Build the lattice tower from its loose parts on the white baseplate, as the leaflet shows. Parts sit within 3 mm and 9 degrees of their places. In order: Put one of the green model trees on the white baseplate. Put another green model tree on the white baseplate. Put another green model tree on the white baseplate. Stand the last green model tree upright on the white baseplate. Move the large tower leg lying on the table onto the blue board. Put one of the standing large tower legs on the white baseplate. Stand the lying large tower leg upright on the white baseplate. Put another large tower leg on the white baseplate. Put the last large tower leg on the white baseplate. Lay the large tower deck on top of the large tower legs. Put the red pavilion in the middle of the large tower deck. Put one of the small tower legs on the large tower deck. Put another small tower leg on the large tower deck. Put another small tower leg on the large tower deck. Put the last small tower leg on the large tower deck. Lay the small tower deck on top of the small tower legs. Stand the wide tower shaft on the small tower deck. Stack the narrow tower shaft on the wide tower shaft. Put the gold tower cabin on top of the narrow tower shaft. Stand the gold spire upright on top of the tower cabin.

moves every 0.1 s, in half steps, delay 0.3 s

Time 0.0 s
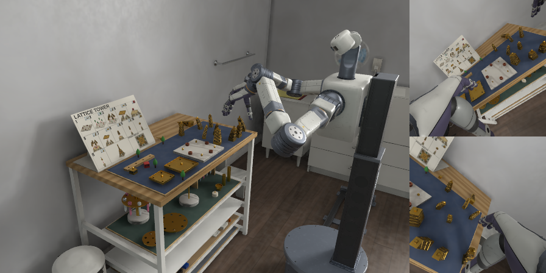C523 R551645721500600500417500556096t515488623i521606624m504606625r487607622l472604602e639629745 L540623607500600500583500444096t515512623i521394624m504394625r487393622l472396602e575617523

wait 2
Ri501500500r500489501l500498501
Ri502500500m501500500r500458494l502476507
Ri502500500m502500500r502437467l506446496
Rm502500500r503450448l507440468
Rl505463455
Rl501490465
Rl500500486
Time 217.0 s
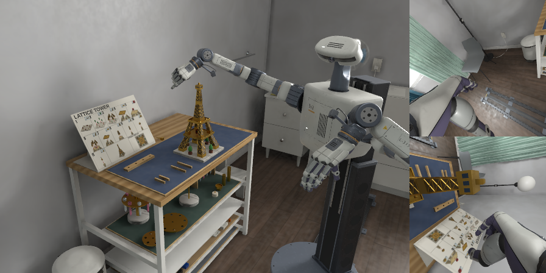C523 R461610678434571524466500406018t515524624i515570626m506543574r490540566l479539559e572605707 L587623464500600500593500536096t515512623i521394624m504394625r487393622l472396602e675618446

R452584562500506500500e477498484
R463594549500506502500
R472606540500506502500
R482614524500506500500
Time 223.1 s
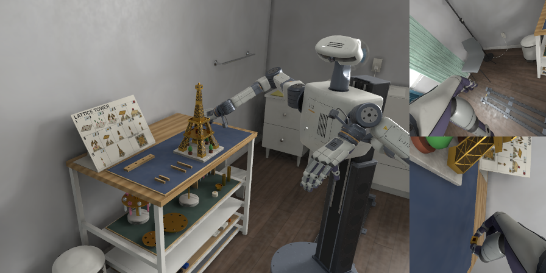C523 R504682725494571570400500491003t515534624i517559625m507545563r490542556l478541551e600607716 L587623465500600500593500536096t515512623i521394624m504394625r487393622l472396602e675618446

Rr499500500
Rl500499501
R500504500t501507498r500500501
R500510500500500502500
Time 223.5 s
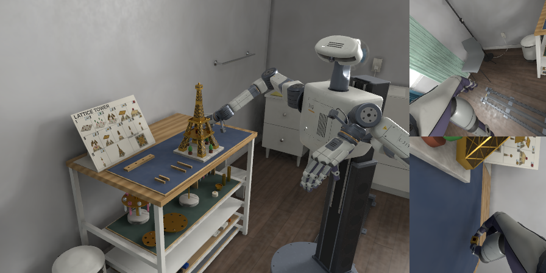C523 R505687725499571571400500498004t515533624i516560625m507545563r490543555l478542551e596608716 L587623464500600500593500536096t515512623i521394624m504394625r487393622l472396602e675618446

R502516500
R502518500500502504500
R502520500
R500518500
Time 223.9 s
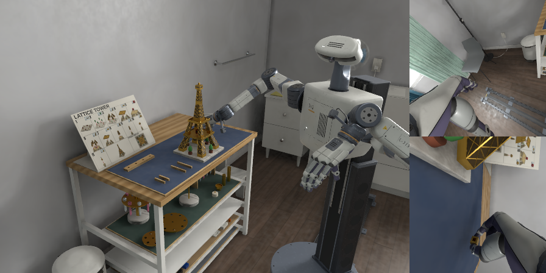C523 R505688725498571571400500498004t515533624i516560625m507545563r490543556l478541551e596608716 L587623464500600500593500536096t515512623i521394624m504394625r487393622l472396602e675618446

R500514500
hold
hold
R500500500498500500500
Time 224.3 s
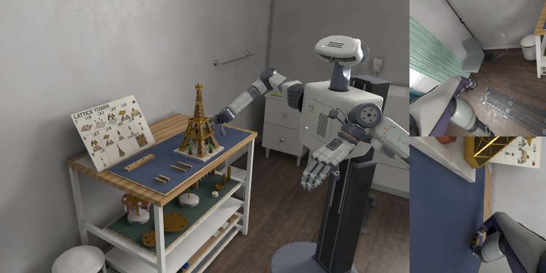C523 R505692726498571571400498499004t515533624i516560625m507545563r490543556l478541551e594608715 L587623464500600500593500536096t515512623i521394624m504394625r487393622l472396602e675618446

hold
hold
Rt501506498i501494498m500500501
Rt500502499i500498499
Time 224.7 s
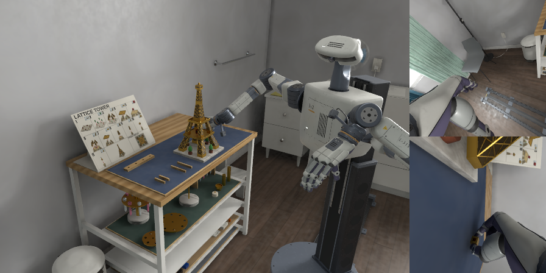C523 R505693725498571570400498499004t515533624i516560625m507545563r490543556l478541551e593608715 L587623464500600500593500536096t515512623i521394624m504394625r487393622l472396602e675618446

Rt500499500i500501500m500500499
Rt500497500i500503500m500500499
Rt500495500i499504500
Rt500491500i499509500m500499504r500499502l500500501
Rt500494500r500497504l501497503
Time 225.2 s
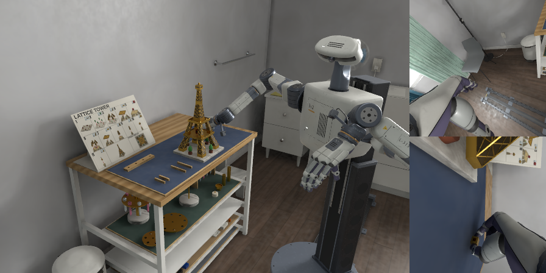C523 R505693725498571570400498499005t515533624i516560625m507545564r490543556l478541551e593608715 L587623464500600500593500536096t515512623i521394624m504394625r487393622l472396602e675618446

Ri500504500m499499508r500498506l501498505
Rm499499507r500499504l501499503
Rm500500506l500500502
Rm500500502r500500502l500500502
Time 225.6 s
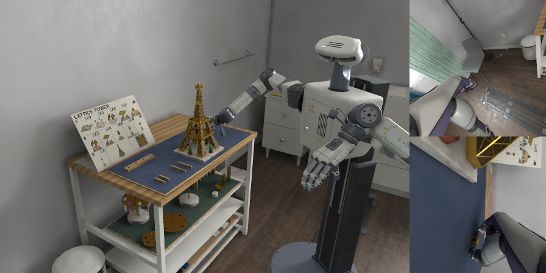C523 R505693725498571570400498499017t515525624i515569625m507544566r490541558l478540553e593608715 L587623464500600500593500536096t515512623i521394624m504394625r487393622l472396602e675618446

Rm500501502l501499502
R500498500r500500502l501500502
R501484492r500500502
R502468482r500500502l500500501
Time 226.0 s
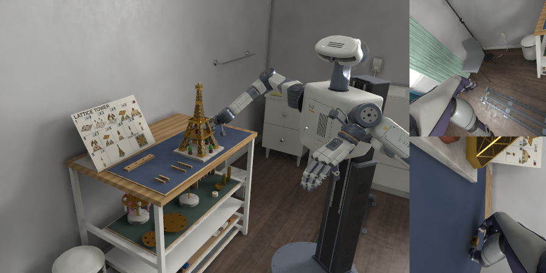C523 R505693725498571570400498499018t515524624i515570625m506543573r490540563l478539557e593608715 L587623464500600500593500536096t515512623i521394624m504394625r487393622l472396602e675618446

R502456480492500499500l500500501
R501456486484500500500e538500506
R500468498472500499500e544500506
R499482508464500499500
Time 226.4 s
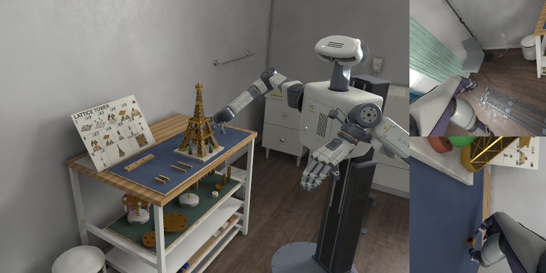C523 R505689723498572570400498499018t515524624i515570625m506544574r490540566l479539559e595608715 L587623465500600500593500536096t515512623i521394624m504394625r487393622l472396602e675618446

R499490516460500498500
R499494516458498500500
R499496516458498500500
R500498518458500500500
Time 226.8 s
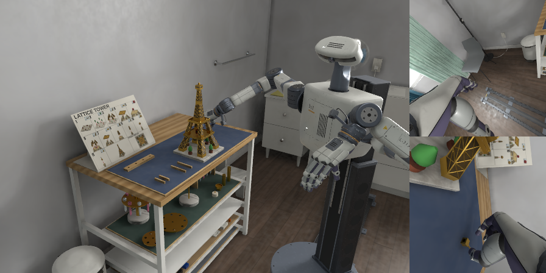C523 R505684723499584555400499499018t515524624i515570625m506544574r490540566l479539559e602607717 L587623464500600500593500536096t515512623i521394624m504394625r487393622l472396602e675618446

R500498518458500500500
R500498518458500500500e504500500
R498498518458500498500
R498500518458500498500
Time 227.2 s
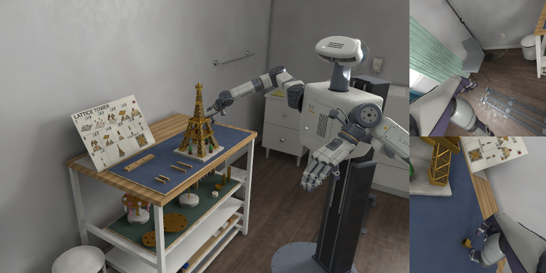C523 R505683725499596529400499499018t515524624i515570625m506544574r490540566l479539559e606605717 L587623464500600500593500536096t515512623i521394624m504394625r487393622l472396602e675618446

R499502516458498498500
R499504516458498500500
R499506514456498500500
R499508514456500498500
